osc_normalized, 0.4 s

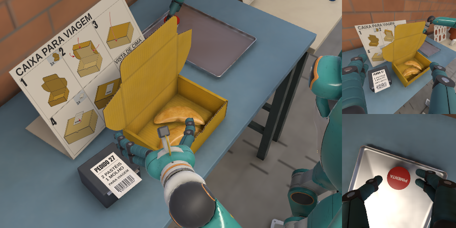R 656 -393 53, 32 0 -95, -1 -100 -1, 70, tips 0 -44 146, 12 43 147, -12 43 147. L 487 293 311, 51 -76 -39, -82 -57 3, 126, tips 0 75 145, 12 -74 147, -12 -74 147. Base. Camera 313 773 1013, 18 -60 -78, -96 -29 0

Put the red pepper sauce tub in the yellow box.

[-0.007, -0.001, -0.163, -0.002, 0.001, -0.015, -0.12, 0.000, 0.000, 0.000, 0.000, 0.000, 0.000, 0.000, 0.000, 0.000, 0.000, 0.000, 0.000, 0.000, 0.000, 0.000, -1.00, 0.000, 0.000, 0.000, 0.000, 0.000, 0.000, 0.000, 0.000, 0.000, 0.000, 0.000, 0.000]
